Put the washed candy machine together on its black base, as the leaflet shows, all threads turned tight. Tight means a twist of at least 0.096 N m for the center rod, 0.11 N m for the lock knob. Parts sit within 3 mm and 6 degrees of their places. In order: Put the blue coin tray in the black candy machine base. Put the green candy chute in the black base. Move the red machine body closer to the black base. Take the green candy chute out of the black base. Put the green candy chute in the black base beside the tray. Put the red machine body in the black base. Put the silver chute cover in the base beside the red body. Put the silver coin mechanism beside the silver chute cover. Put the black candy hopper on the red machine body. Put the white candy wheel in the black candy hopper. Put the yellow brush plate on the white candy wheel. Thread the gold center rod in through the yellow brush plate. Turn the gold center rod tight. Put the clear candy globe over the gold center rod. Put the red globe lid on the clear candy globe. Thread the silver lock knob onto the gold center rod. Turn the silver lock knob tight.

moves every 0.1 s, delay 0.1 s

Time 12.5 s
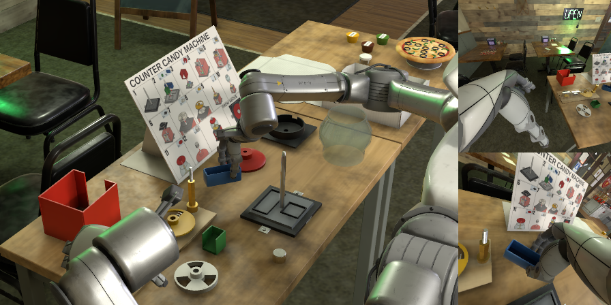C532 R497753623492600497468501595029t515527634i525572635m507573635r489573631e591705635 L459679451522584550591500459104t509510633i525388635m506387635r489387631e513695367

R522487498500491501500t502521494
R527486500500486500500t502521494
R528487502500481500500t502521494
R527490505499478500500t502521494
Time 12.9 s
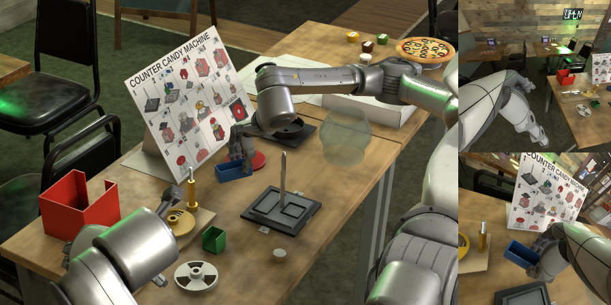C532 R507748623492600496453500588029t515528634i525572635m507573635r489573631e605699641 L459679451522584550591500459104t509510633i525388635m506387635r489387631e513695367

R524494506499477500500t502521494
R523498503499477500500t502521494e539492505
R523503497499478500500t502521494
R522510491499482500500t502521494
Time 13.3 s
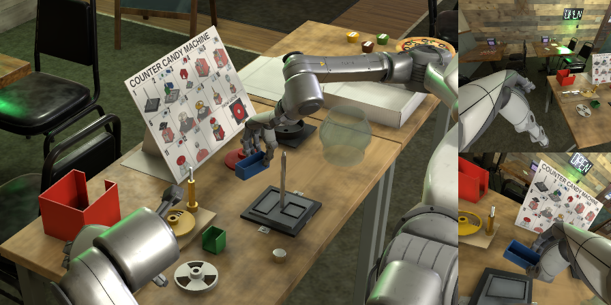C532 R516746624494600494429500570029t515528634i525572635m507573635r489573631e619696643 L459679451522584550591500459104t509510633i525388635m506387635r489387631e513695367

R519517487499487500500t502521494
R514523487499491500500t502521494
R508526491t502521494
R504522495500498501500t502521494
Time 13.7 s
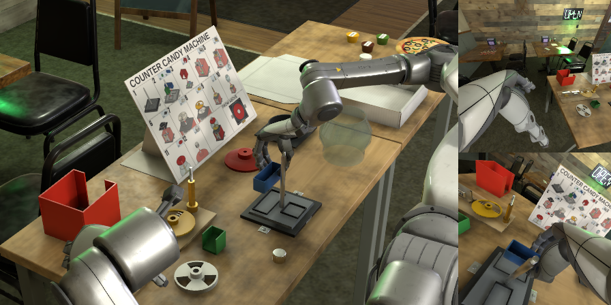C532 R524753620496600492416501554029t515528634i525572635m507573635r489573631e628696643 L459679451522584550591500459104t509510633i525388635m506387635r489387631e512695367

R502515498t501521494
R501509498500500500500t501521494
R501503499t501521494
Rt501521494
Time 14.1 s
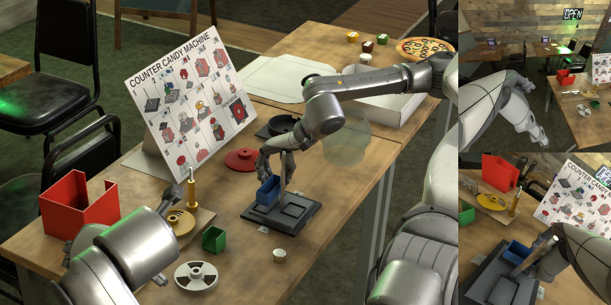C532 R524760618495600491415501552029t515527634i525572635m507573635r489573631e630700643 L459679451522584550591500459104t509510633i525388635m506387635r489387631e512695367

Rt501521494
Rt501521494
R500499499501501500500t501521494
R500500499502501500500t501521494
R500501500t501521494
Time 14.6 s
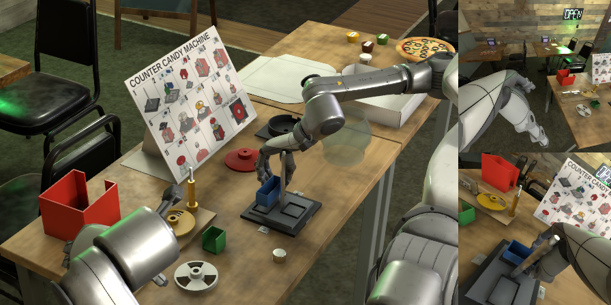C532 R524761618495599491415501553029t515527634i525572635m507573635r489573631e630700643 L459679451522584550591500459104t509510633i525388635m506387635r489387631e512695367

R499502499502501499500t501521494
R499503499t501521494
R500505499t501521494
R500507499t501521494
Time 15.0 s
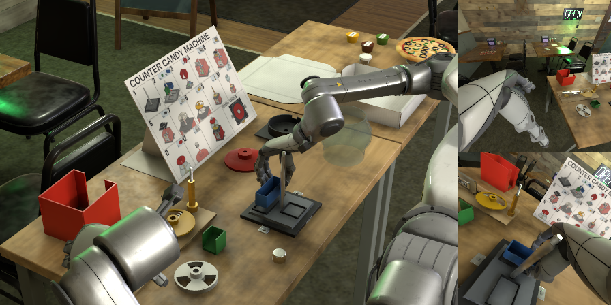C532 R524762619495600492415500553029t515527634i525572635m507573635r489573631e629700643 L459679451522584550591500459104t509510633i525388635m506387635r489387631e512695367

R500508499t501521494
R501507498t501521494
R501505498t501521494
R501503498t501521494
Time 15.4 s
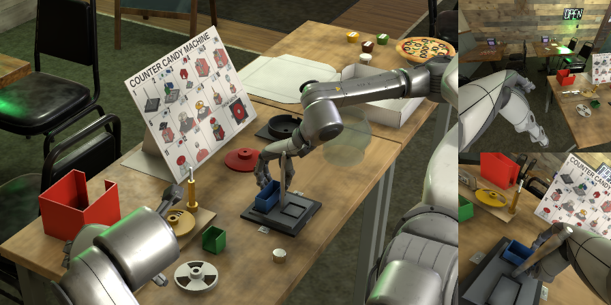C532 R524765619496600492415501553029t515527634i525572635m507573635r489573631e629702642 L459679451522584550591500459104t509510633i525388635m506387635r489387631e512695367

Rt501521494
R500501499t501521494
Rt501521494
Rt501521494m500495499
Rt501511498i499494499m500497500r500498499
R500500499t500499500i500499500m500499500r500499500
Ri500501500m500501500r500501500
R501499498
R501499498t500501500i500501500m500502500r500502500
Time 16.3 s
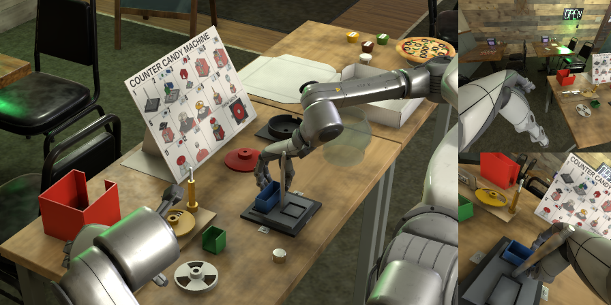C532 R524765619495600492415500553032t514525634i525573635m507574635r489573631e629702642 L459679451522584550591500459104t509510633i525388635m506387635r489387631e512695367

Rt500499500i500501500r500502500
R500498498t499496500i500506500m500505500r500505500
R500497498t499491500i500510500m500508500r500510500
R500493498t498490500i500508500m500508500
R501484498t499491500r500505500
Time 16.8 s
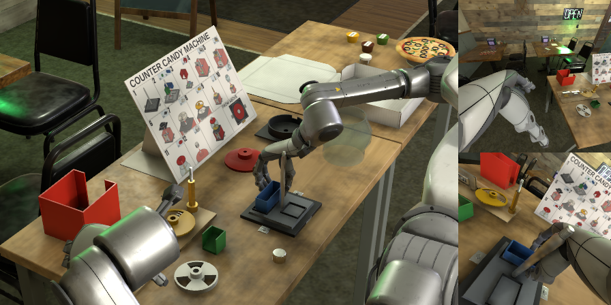C532 R524765619496600492415501553041t514522634i525579635m507579635r489579631e629702642 L459679451522584550591500459104t509510633i525388635m506387635r489387631e512695367

R501473498
R500462498
R499454498502500500500
R500450499t500501500
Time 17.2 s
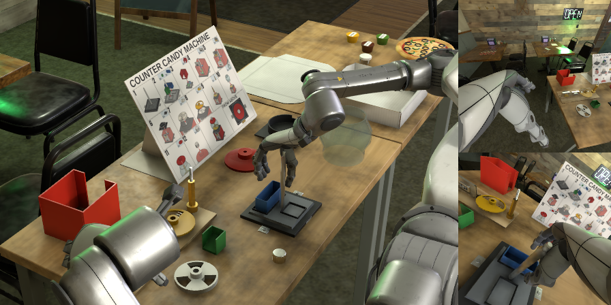C532 R524755619495600492415500553054t512513634i525583635m507584635r489584631e629697643 L459679451522584550591500459104t509510633i525388635m506387635r489387631e513695367

R501456500t500502500
R501467501t501504500
R501481501
R501492501
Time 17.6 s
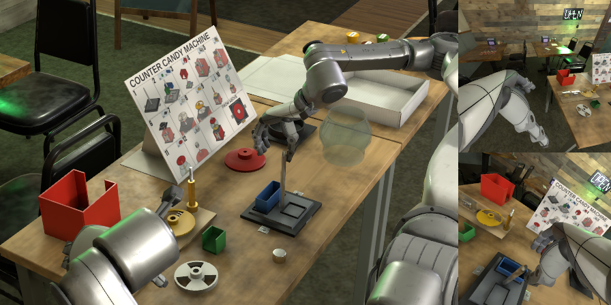C532 R524736618495600494415499553052t513516634i525583635m507584635r489584631e628687645 L459679451522584550591500459104t509510633i525388635m506387635r489387631e512695367

hold
Rt500501500
hold
R501496500t499497500i500504500m500504500r500504500
R501491500t499495500i500506500m500506500r500506500
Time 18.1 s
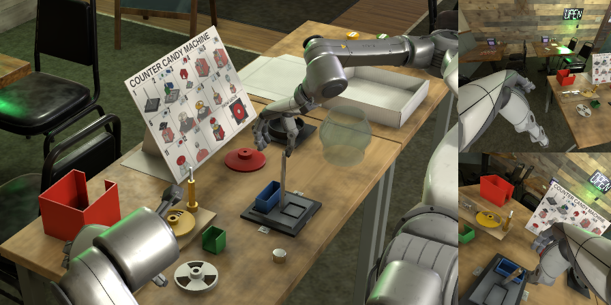C532 R524735618496600494415500553050t513517634i525583635m507584635r489584631e628687645 L459679451522584550591500459104t509510633i525388635m506387635r489387631e512695367

R501482500t499495500
R501472499
R498467495499500501500
R493467490498500501500
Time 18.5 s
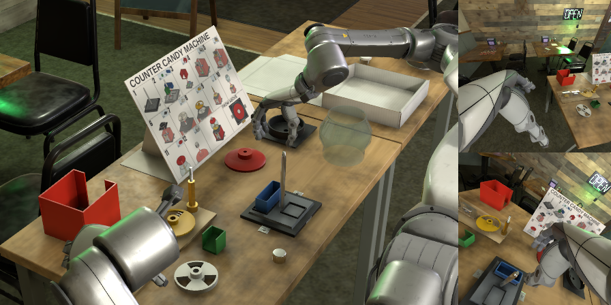C532 R524726618495600494415499553061t512513634i525589635m507589635r489590631e627683645 L459679451522584550591500459104t509510633i525388635m506387635r489387631e512695367

R486473484496500502500
R478483476495501503500
R473493469494501504500
R471499465493500505500e462518495
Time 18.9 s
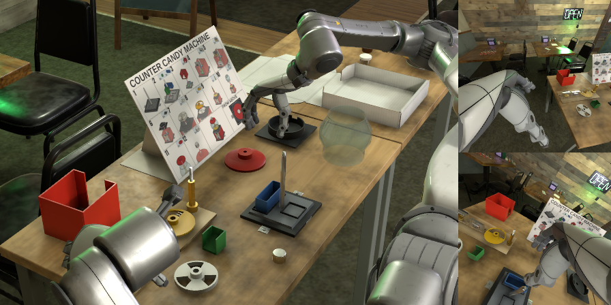C532 R516717609492599488416500554061t512512634i525589635m507590635r489590631e619681645 L459679451522584550591500459104t509510633i525388635m506387635r489387631e512695367

R470503465492500505500
R471507466492500505500
R472512466493500505500
R475518468494501505500
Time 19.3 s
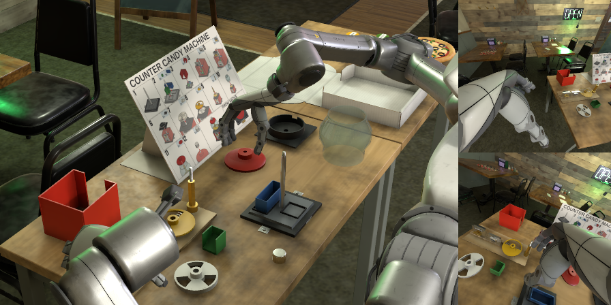C532 R503719594486596477416500554061t512512634i525589635m507590635r489590631e603689642 L459679451522584550591500459104t509510633i525388635m506387635r489387631e513695367

R477524471494501505500
R479529474494500505500
R483534478495500504500
R487538482496500503500
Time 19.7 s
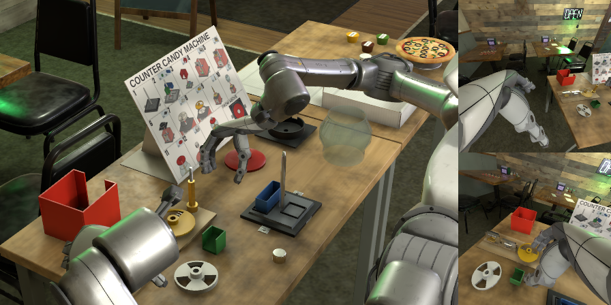C532 R492730581480593468416500554061t512512634i525589635m507590635r489590631e592699637 L459679451522584550591500459104t509510633i525388635m506387635r489387631e513695367

R490539487497500503500
R494537491e499529490
R497530495
R499520498499501501500
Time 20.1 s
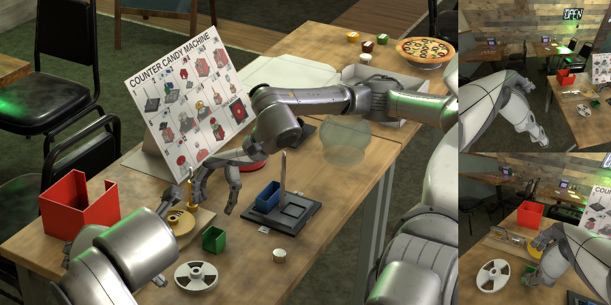C532 R488746575478591465416500554061t512512634i525589635m507590635r489590631e590710633 L459679451522584550591500459104t509510633i525388635m506387635r489387631e512695367

R500511498
hold
hold
hold
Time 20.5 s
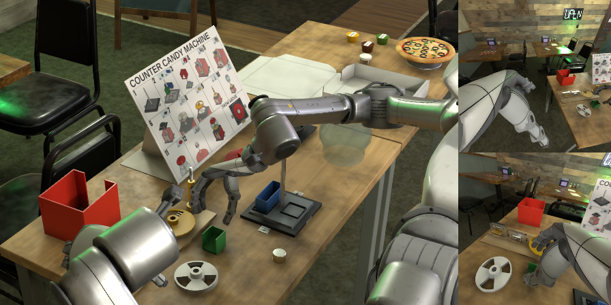C532 R487750574477591464416500555061t512512634i525589635m507590635r489590631e590715631 L459679451522584550591500459104t509510633i525388635m506387635r489387631e512695367

hold
hold
R502499502
hold
hold
R501499500
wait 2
R501502500
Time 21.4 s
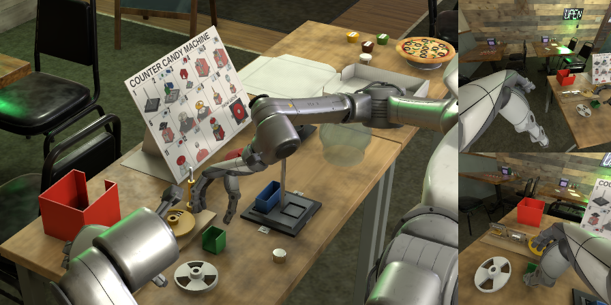C532 R487750575477591464416500555061t512512634i525589635m507590635r489590631e590714631 L459679451522584550591500459104t509510633i525388635m506387635r489387631e512695367

R501507500
R501514499
R502519499501499500500
R502522500
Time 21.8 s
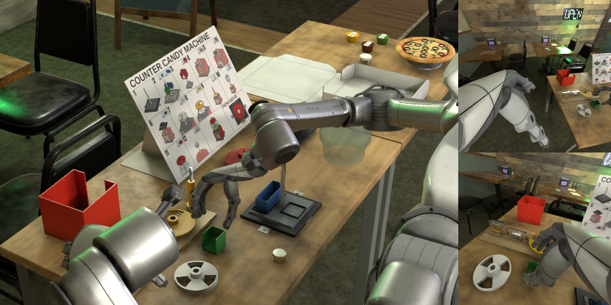C532 R487755574477591465416500555061t512512634i525589635m507590635r489590631e591716631 L459679451522584550591500459104t509510633i525388635m506387635r489387631e512695367

R501522500
R501519500
R501516500
R501510500
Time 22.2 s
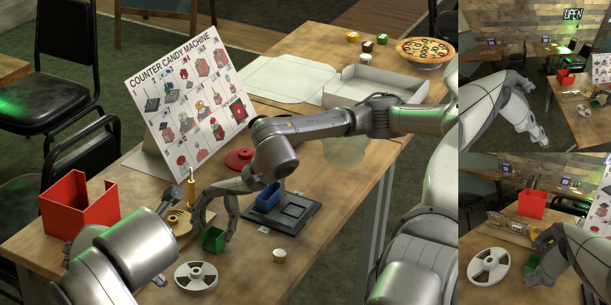C532 R487764574477591465416500554061t512512634i525589635m507590635r489590631e592720629 L459679451522584550591500459104t509510633i525388635m506387635r489387631e512695367

R502506500
hold
hold
hold
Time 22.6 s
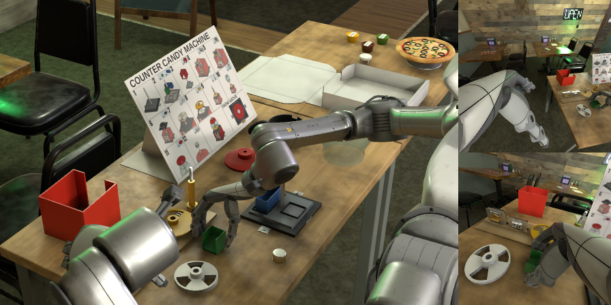C532 R487766574477591465416500554061t512512634i525589635m507590635r489590631e593722629 L459679451522584550591500459104t509510633i525388635m506387635r489387631e512695367

hold
Rt500503500i500498500m500498500r500498500
Rt501506500i500495500m500495500r500495500
Rt502510500i500491500m500492500r500492500
Rt502511500i500490500m500490500r500490500
Rt502510500i500489500m500489500r500489500
Rt500499500i499499500m500499500r500494500
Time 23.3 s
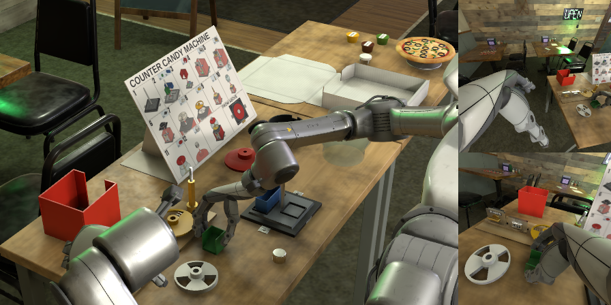C532 R487766574477591465416500554044t514521634i525581635m507582635r489582632e593722629 L459679451522584550591500459104t509510633i525388635m506387635r489387631e512695367

Rt500505499i499496499m500499499r500495500
Rt501515497i499493498m499498499r500498499
Rt502522494i499488497m499494498r500496499
R501497500t501521495r500495499
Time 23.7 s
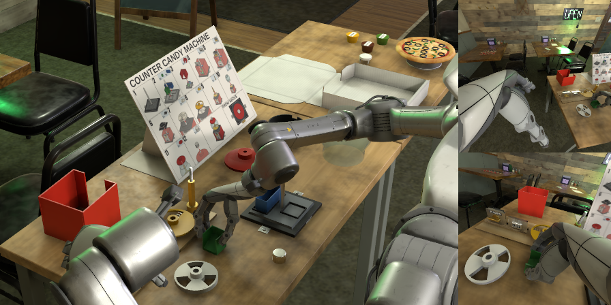C532 R487766574477591465416500554037t514524634i525577635m507578635r489576632e593722629 L459679451522584550591500459104t509510633i525388635m506387635r489387631e512695367

R501494500t501521495i499486497m500494499r500496499
R501487500t501521495
R501481500t501521495r500496499
R501474501t501521494i499487497
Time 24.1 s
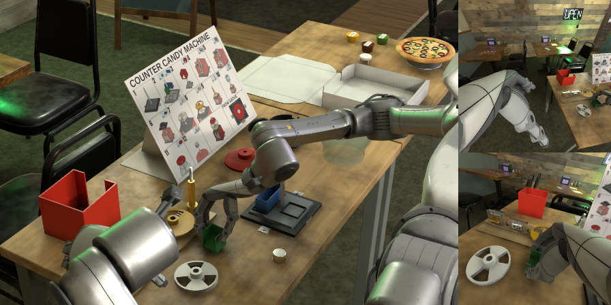C532 R487764574477591465416500554035t514525634i525576635m506576635r489576631e592721629 L459679451522584550591500459104t509510633i525388635m506387635r489387631e512695367

R501470500t501522494e495489503
R502475500t501522494e496491502
R501482500t501522494
R501491500t501522494
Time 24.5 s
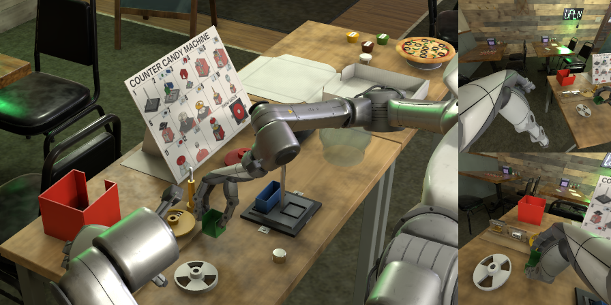C532 R487752574477591465416500554035t514525634i525576635m506576635r489576631e590715631 L459679451522584550591500459104t509510633i525388635m506387635r489387631e513695367

Rt501522494
Rt501522494
Rt501522494
R502498501t501522494
R502493501t501522494
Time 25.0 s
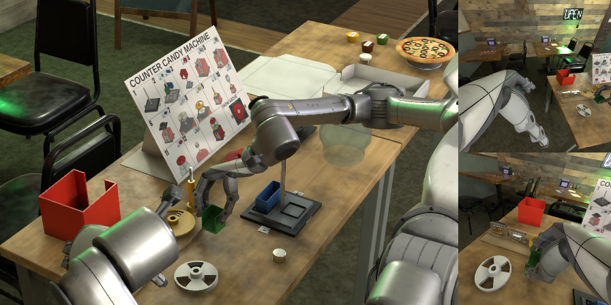C532 R487751574477591465416500554035t514525634i525576635m506576635r489576631e590715631 L459679451522584550591500459104t509510633i525388635m506387635r489387631e513695367

R502486501500502501500t501522494
R503474503500504500500t501522494
R504463505500506500500t501522494
R507455508500510500500t500522494
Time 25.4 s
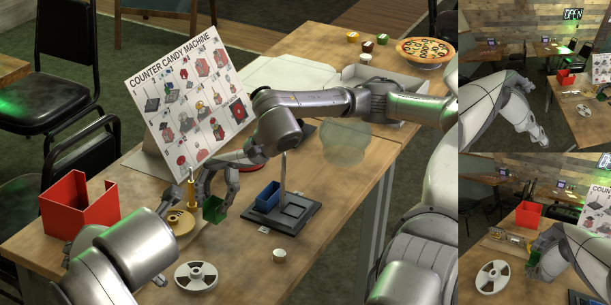C532 R488743575476591466418500558035t514525634i525576635m506576635r489576631e589712632 L459679451522584550591500459104t509510633i525388635m506387635r489387631e513695367

R509452511500514500500t500522494
R512454515500519499500t500522494
R515458518500522499500t500522494e489477501
R519464519501525499500t500521494e490478501
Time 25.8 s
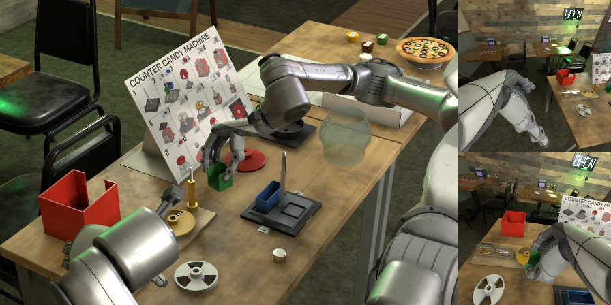C532 R491724581468591472434500575035t514525634i525576635m506576635r489576631e586701634 L459679451522584550591500459104t509510633i525388635m506387635r489387631e513695367

R523471520501528499500t500521494e491463503
R526478520501529499500t500522494e494452504
R529483520501530498500t500522494e496450504
R533488519501530498500t500521494e499453501 Le499501501
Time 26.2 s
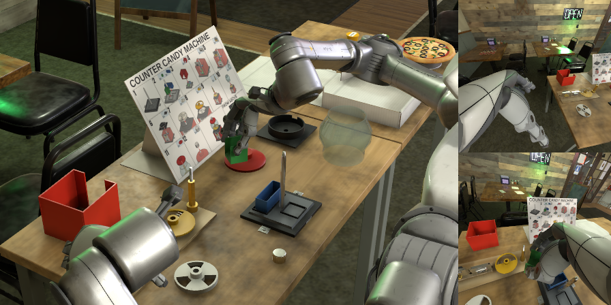C532 R502712591460591490475500597035t514525634i525576635m506576635r489576631e584681636 L459679451522584550591500459104t509510633i525388635m506387635r489387631e512695367

R536493519500530498500t500521494e501458500
R539496518500529498500t500521494e504456499
R541499517500529498500t500521494m500494498e506452497
R542500515500528498500t500521494e507452495
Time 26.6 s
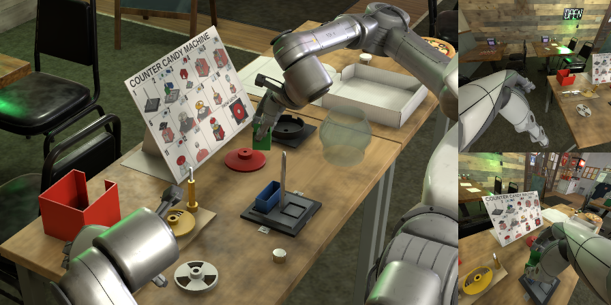C532 R516710599460591505512500599035t514525634i525576635m506576635r489576631e586667637 L459679451522584550591500459104t509510633i525388635m506387635r489387631e512695367

R542502514500527498500t500521494e508460495
R536510512500523498500t500522494m500495498e505474496
R529520510500518498500t500522494e500487496
R518534506499511498500t500522494e493493495
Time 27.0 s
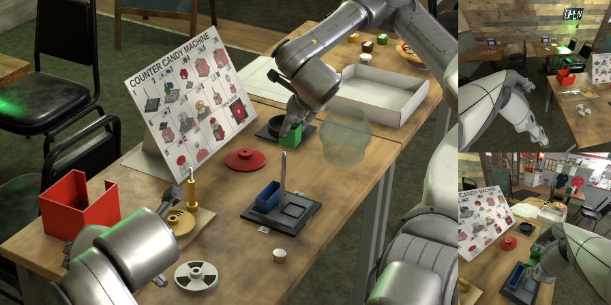C532 R531713605465592519546500589035t514525634i525576635m507576635r489576631e589651635 L459679451522584550591500459104t509510633i525388635m506387635r489387631e512695367

R509545503499505498500t500521494e485495492
R504551501500502499500t500521494e477499490
R503553500t499521494e475509491
R503551500t499521494e479522496
